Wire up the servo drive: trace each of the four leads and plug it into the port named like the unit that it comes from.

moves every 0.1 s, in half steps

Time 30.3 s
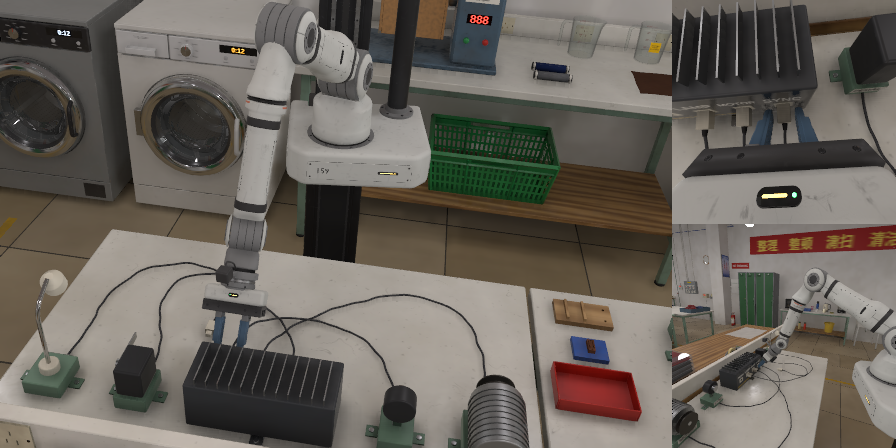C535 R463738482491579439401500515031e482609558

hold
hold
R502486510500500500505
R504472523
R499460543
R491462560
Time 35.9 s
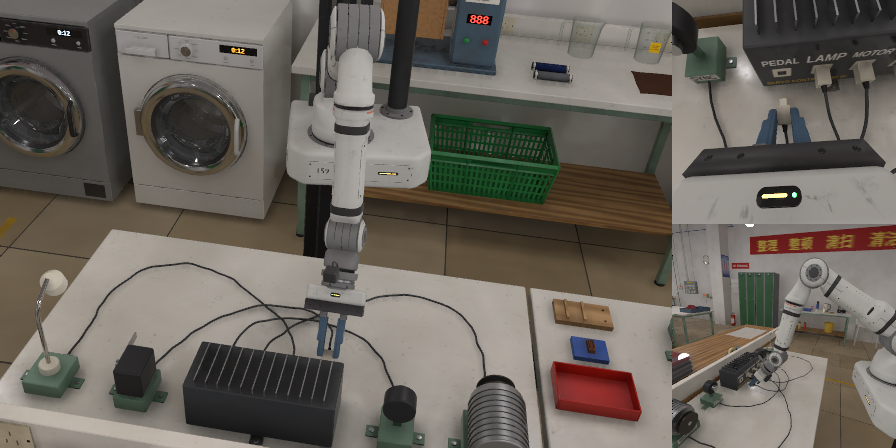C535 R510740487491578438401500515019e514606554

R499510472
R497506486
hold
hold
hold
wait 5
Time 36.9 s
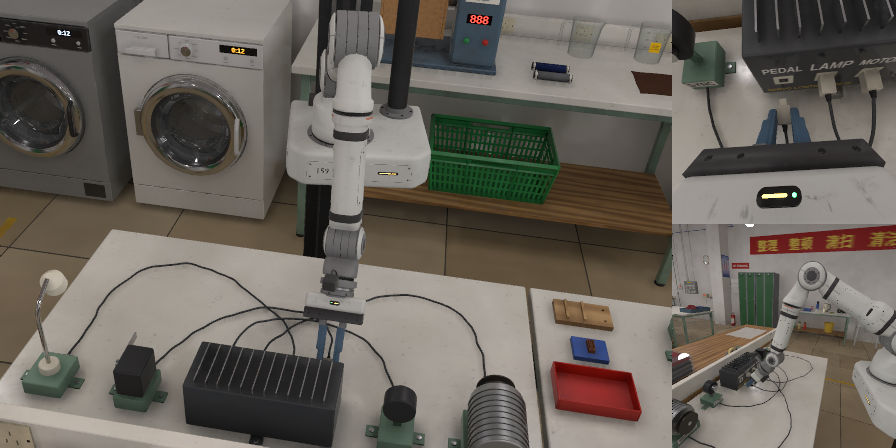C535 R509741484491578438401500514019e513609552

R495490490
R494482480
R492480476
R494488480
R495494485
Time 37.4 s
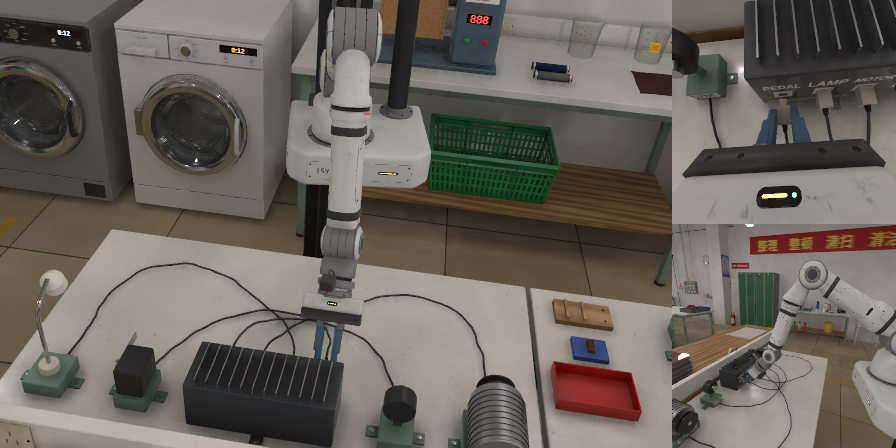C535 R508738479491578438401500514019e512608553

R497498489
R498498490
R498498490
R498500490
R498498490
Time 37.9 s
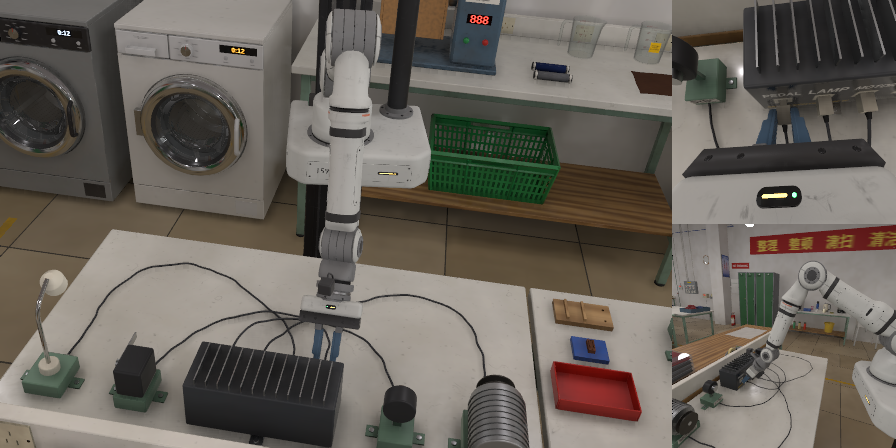C535 R508738477491578438401500514019e512608553

hold
hold
hold
R498498487
R496500480
R496500477
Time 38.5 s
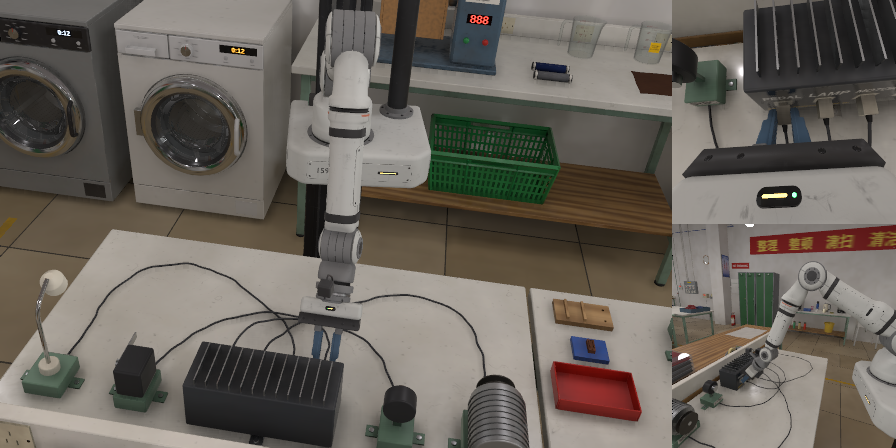C535 R507738476491579439401500514019e512609552

R496500477
hold
hold
R500498494
R500498503
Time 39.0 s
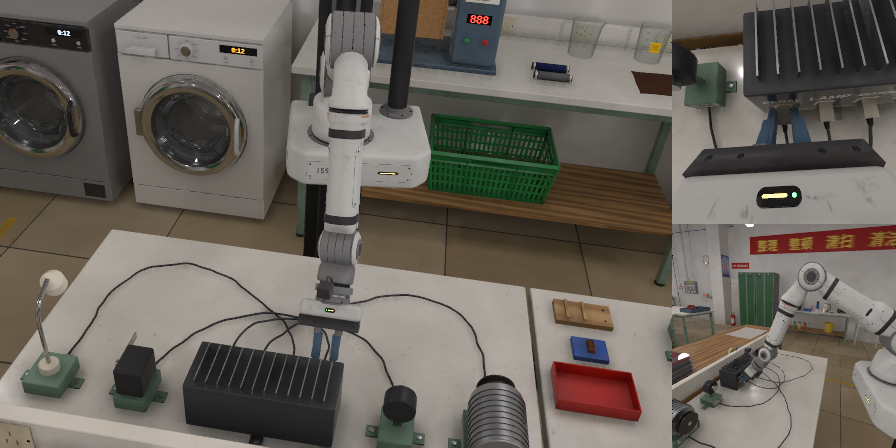C535 R507738475491578439401500514019e512609552

hold
hold
R500498503500500500512
hold
hold
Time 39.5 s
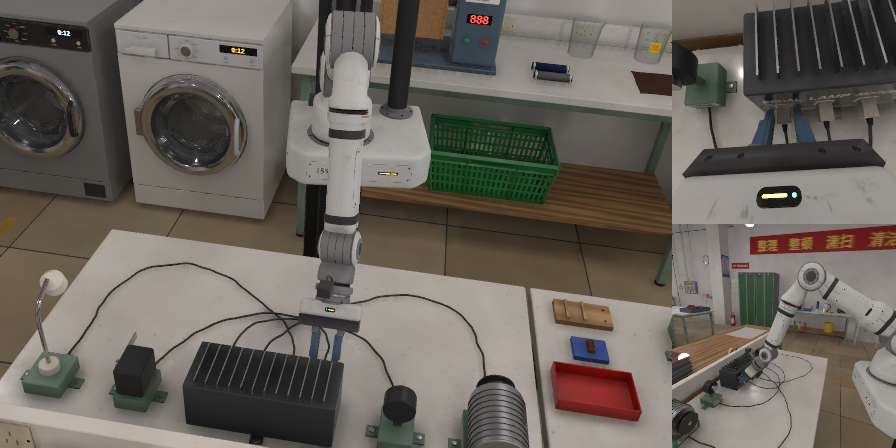C535 R507738475491578438401500514031e512609552

hold
hold
hold
R502486510500500500505
R504470523
R507452537
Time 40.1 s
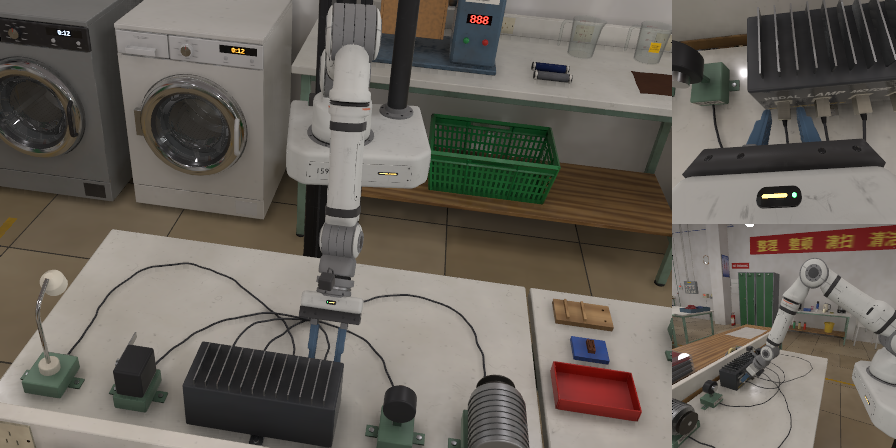C535 R508734478491578438401500514036e512606554

R508444551
R509440563
R511438576
R514438582
R513440580
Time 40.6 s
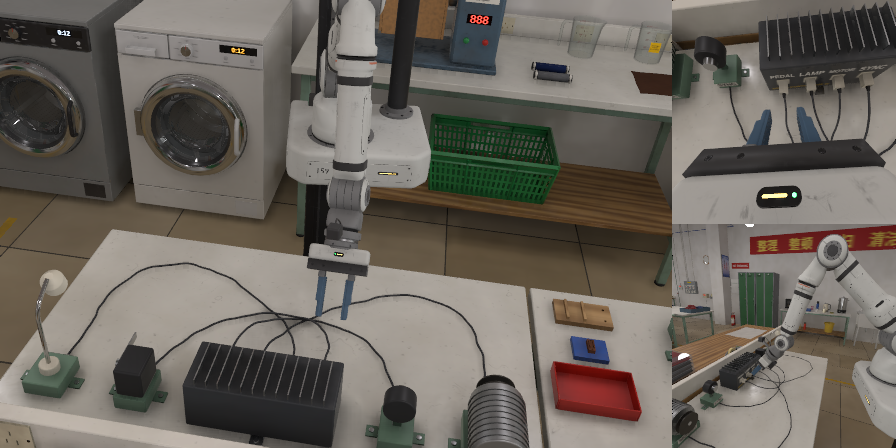C535 R510719496491578438401500514036e514590567

R511450570
R509458558
R506470541
R504480525
R502492513
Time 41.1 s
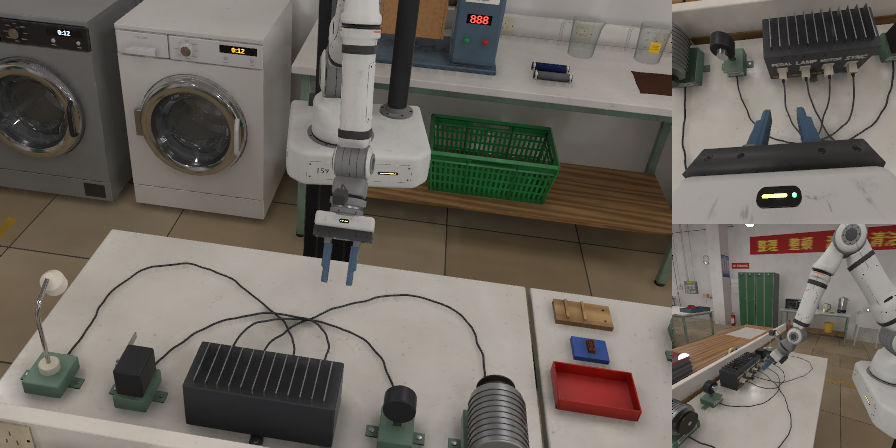C535 R512711507491578438401500514036e515579578

hold
hold
hold
hold
hold
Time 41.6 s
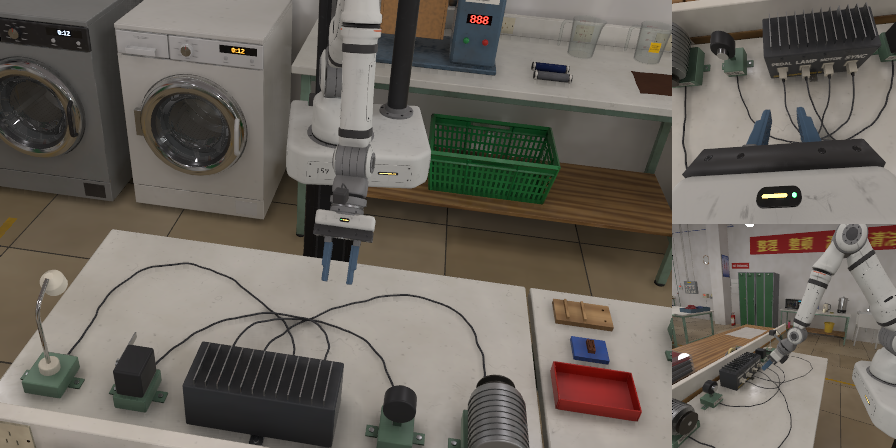C535 R512711508491578438401500514036e515579579

hold
hold
hold
hold
hold
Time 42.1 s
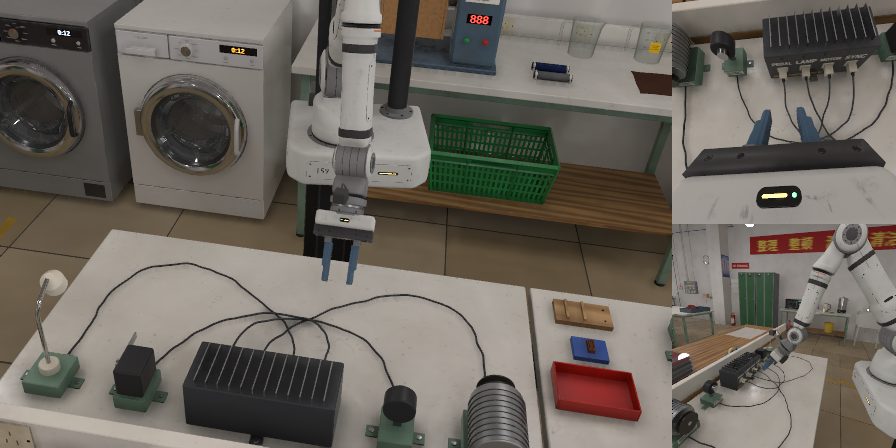C535 R512711508491578438401500514036e515579579

done
